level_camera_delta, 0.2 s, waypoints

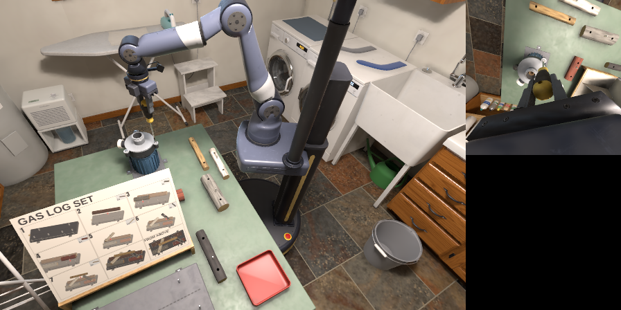R -302 588 771, 0 100 0, 86 0 -52, 31. Base. Camera 1724, 3 74 68, 100 -5 0

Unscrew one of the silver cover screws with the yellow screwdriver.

R501499499500559500491 B500500500
